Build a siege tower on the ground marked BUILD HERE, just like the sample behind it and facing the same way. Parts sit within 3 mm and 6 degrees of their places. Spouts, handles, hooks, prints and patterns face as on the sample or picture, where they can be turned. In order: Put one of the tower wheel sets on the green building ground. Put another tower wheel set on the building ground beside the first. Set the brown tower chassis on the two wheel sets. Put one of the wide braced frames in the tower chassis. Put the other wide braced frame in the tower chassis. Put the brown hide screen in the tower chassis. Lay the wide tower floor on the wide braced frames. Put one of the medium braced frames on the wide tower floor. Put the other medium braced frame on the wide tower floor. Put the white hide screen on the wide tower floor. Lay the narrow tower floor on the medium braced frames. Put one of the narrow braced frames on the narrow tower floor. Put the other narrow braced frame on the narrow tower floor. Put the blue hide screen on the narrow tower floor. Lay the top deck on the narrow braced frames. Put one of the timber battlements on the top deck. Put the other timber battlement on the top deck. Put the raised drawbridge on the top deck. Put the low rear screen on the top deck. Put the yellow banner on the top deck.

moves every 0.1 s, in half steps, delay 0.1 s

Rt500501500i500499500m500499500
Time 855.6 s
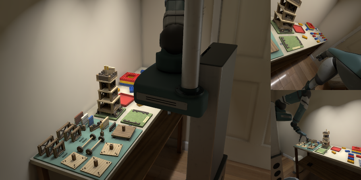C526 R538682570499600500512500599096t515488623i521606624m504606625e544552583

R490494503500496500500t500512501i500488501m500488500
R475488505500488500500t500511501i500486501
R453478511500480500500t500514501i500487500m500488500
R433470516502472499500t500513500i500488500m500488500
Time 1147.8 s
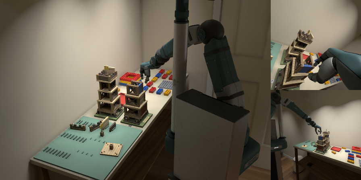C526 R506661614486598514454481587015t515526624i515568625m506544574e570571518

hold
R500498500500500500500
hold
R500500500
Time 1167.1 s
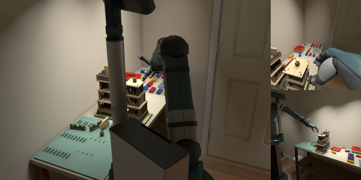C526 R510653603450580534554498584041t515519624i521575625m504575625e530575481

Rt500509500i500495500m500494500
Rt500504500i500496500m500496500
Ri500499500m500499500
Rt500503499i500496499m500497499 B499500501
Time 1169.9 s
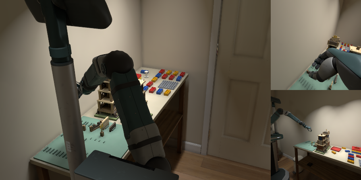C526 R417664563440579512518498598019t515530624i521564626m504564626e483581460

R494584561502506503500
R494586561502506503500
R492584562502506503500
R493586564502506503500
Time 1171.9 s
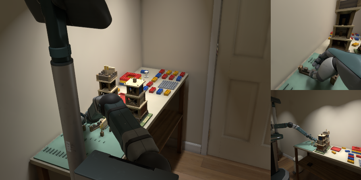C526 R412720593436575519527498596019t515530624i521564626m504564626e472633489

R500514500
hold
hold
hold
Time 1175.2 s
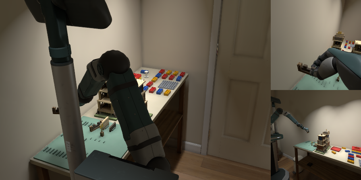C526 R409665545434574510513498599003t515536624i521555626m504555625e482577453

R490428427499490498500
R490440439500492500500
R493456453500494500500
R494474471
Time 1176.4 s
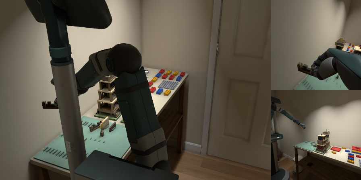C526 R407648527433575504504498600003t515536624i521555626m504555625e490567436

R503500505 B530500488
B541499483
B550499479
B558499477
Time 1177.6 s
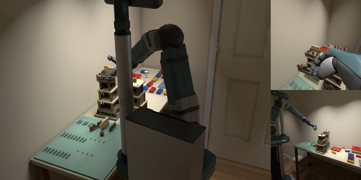C526 R463648596435575516522498598003t515537624i521555626m504555626e529567491

B524500491
B512500497
hold
hold
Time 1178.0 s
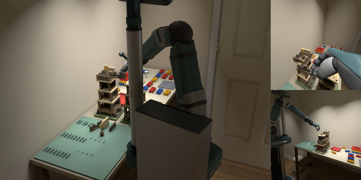C526 R474648607436574518525498597003t515537624i521555626m504555626e537567500

hold
hold
hold
hold
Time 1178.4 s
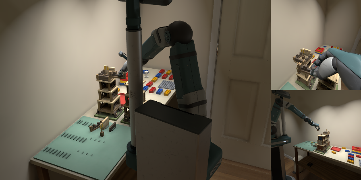C526 R474648607436575518525498597003t515537624i521555626m504555626e537567500

hold
R500500500
hold
hold
R517500513500504500500
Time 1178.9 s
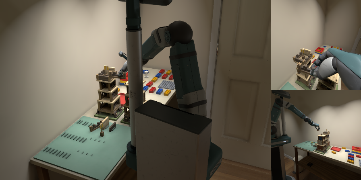C526 R474648607436575518525498597003t515537624i521555626m504555626e537567500

R536502530500508500500
R556504548502512499500
R572506560502516499500
R582506568502518499500
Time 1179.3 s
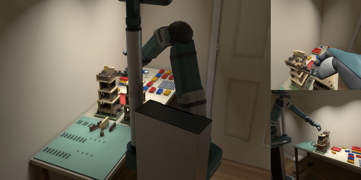C526 R482648614438575523532497595003t515537624i521555626m504555626e538568503

R583508570502518499500
R575520560501514497500
R561534548501512497500
R538542529
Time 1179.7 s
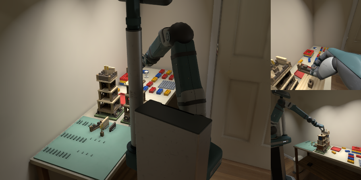C526 R498652628441575530542497591003t515537624i521555626m504555626e539571510

R516540511
R505526501
hold
hold
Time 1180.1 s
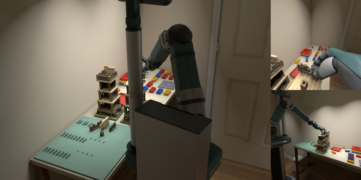C526 R501658631442575531544496590003t515537624i521555626m504555626e539574516

hold
R500504500499502503500
R500506500
R502508499
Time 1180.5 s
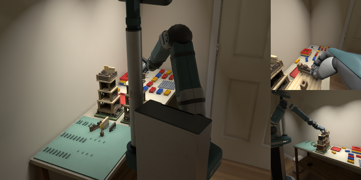C526 R501659631442575532545497589003t515537624i521555626m504555626e539574516

R502508499
R500510500
R500512500
R500512500
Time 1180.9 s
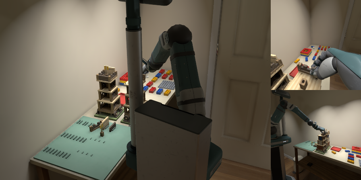C526 R501661631442575532545497589003t515537624i521555626m504555626e539574517

R500512500
R500508500
hold
hold
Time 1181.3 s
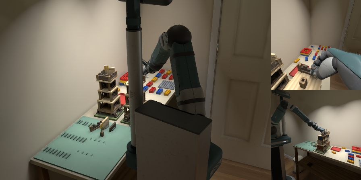C526 R501662631442575532545497589003t515537624i521555626m504555626e539575518

R500500500
hold
hold
hold
R500500500
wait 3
Rt500508498i500495499
R500502500t500502500i500499500m500499500
R500504500t500499500i500501500m500501500
Rt500497500i500503500m500504500
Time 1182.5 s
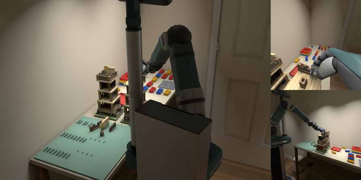C526 R501662631442575532545497589004t515536625i521555626m504555626e539575518

R500504500t500495500i500507500m500507500
Rt500491499i500510499m500510499
Rt500495499i500507499
Rm500503500
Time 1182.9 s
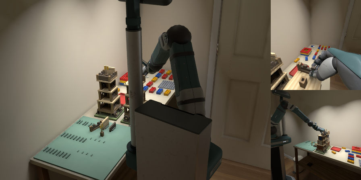C526 R501663631442575532545497589016t515531625i521562626m504562626e539575518

hold
hold
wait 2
R502496499
R502482499
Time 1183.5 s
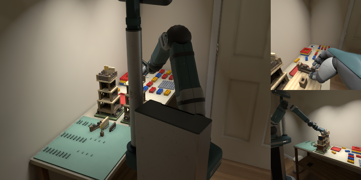C526 R501663631442575532545497589022t515528624i521565625m504565626e539575518

R502464499
R502452496
R511452491499500498500
R536460479500502496500
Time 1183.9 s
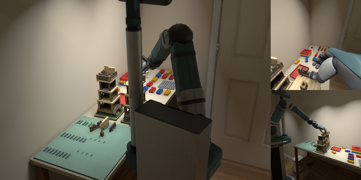C526 R502655630442575532545497589022t515528624i521565625m504565626e540573515

R564474463502504492500
R582488450503504489500
R588498444501506486500
R592504444499506487500
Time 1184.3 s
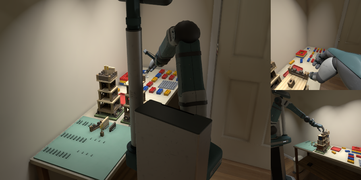C526 R516650622448578534547493588022t515528624i521565625m504565626e544568505

R592504444499508487500
R594504443499508487500
R594502443499508487500
R593502445499510487500
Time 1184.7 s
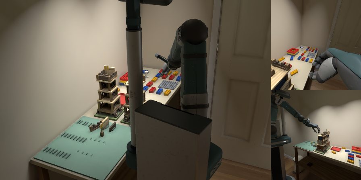C526 R535651610457582537551488585022t515528624i521565625m504565626e548564493

R595504444499510487500
R595504444496512486500
R595504444496512486500
R595504444496514486500
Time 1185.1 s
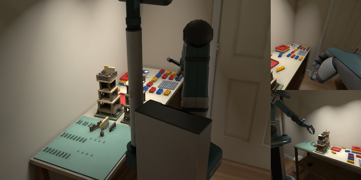C526 R555652599468586539556484581022t515528624i521565625m504565626e550563483

R597504443496514486500
R597502443495516487500
R597502443495516487500
R598504445495518487500
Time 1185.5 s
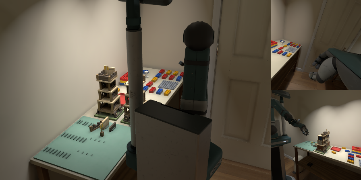C526 R574653587481590540563480575022t515528624i521565625m504565626e549562474

R597504443495518487500
R597504443493518488500
R598504442493518488500
R598504442493518488500
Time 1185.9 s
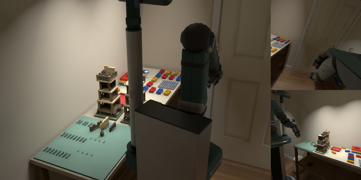C526 R594654576493592538570477568022t515528624i521565625m504565626e547562470

R598502442491518489500
R598502442491518489500
R598504442491518489500
R600504441489518490500
